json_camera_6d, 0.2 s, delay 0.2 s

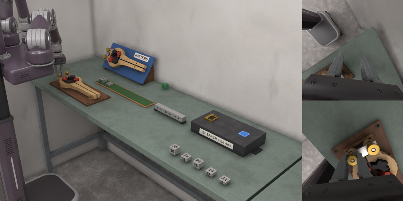R -593 -173 2370, 0 90 44, 93 -16 33, 26. L -780 -304 2368, 0 90 43, 4 -43 90, 44. Base. Camera 961, 0 -90 -44
{"right": {"position": [-0.593, -0.173, 2.370], "rotation": [-0.368, -0.411, 0.834, 0.930, -0.161, 0.331], "gripper": 0.026}, "left": {"position": [-0.780, -0.304, 2.368], "rotation": [-0.999, -0.015, 0.033, 0.036, -0.434, 0.900], "gripper": 0.044}, "base": [0.000, 0.000, 0.000]}

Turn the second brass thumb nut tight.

{"right": {"position": [-0.593, -0.172, 2.370], "rotation": [-0.651, -0.334, 0.682, 0.759, -0.285, 0.585], "gripper": 0.041}, "left": {"position": [-0.779, -0.304, 2.368], "rotation": [-0.999, -0.016, 0.033, 0.036, -0.435, 0.900], "gripper": 0.044}, "base": [0.000, 0.000, 0.000]}
